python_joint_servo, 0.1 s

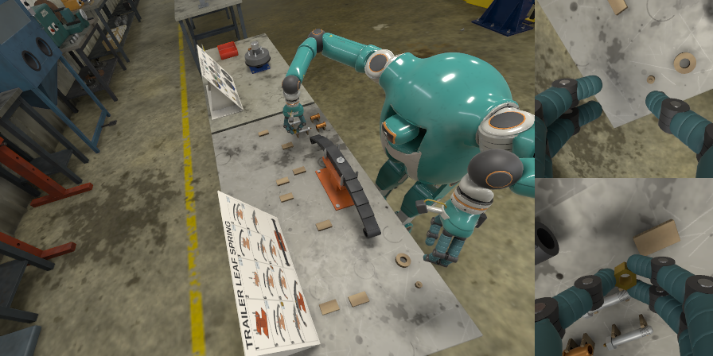R joints 63 94 -46 122 -87 83 -104, 395 -357 106, 1 -2 -100, 86 -51 2, 7, tips 0 -14 145, 12 11 147, -12 10 147. L joints 90 111 -54 132 -81 86 -86, 387 372 254, 28 13 -95, -64 -71 -28, 35, tips 0 27 146, 12 -25 147, -12 -25 147. Torso joints 442. Base. Camera 748 468 864, -13 -63 -77, -91 38 -17
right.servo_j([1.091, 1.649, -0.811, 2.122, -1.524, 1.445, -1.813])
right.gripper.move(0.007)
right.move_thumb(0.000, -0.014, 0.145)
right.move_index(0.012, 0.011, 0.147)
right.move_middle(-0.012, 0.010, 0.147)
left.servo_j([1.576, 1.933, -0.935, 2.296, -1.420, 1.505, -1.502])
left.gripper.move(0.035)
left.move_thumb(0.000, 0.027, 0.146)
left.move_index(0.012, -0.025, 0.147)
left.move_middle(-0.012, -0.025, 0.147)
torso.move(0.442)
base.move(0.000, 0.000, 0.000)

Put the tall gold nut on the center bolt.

right.servo_j([1.223, 1.542, -0.843, 2.169, -1.510, 1.543, -1.824])
right.gripper.move(0.000)
right.move_thumb(0.000, -0.005, 0.142)
right.move_index(0.012, 0.004, 0.144)
right.move_middle(-0.012, 0.003, 0.144)
left.servo_j([1.569, 1.930, -0.941, 2.295, -1.426, 1.499, -1.501])
left.move_thumb(0.000, 0.026, 0.146)
left.move_middle(-0.012, -0.025, 0.146)
torso.move(0.444)
